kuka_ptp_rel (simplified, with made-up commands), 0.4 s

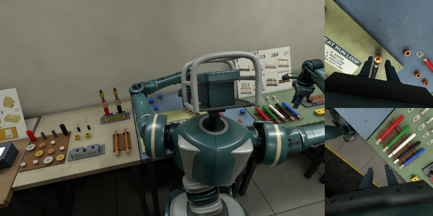R joints 145 80 -123 101 -77 109 -58, 373 -450 185, 1 0 -100, 98 -20 1, 33. L joints 93 27 -86 89 93 -95 -68, 492 98 76, 0 0 -100, 76 -65 0, 36. Torso joints 264. Base. Camera -497 92 822, 78 13 -62, 12 -99 -6

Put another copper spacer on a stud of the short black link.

R: PTP_REL {A1 -0.09, A2 0.15, A3 -0.09, A4 0.19, A5 -0.12, A6 -0.17, A7 0.04}
L: PTP_REL {A1 2.20, A2 -7.57, A3 -1.27, A4 -14.26, A5 0.99, A6 -0.14, A7 22.24}
SET_torso({t1 1.7})
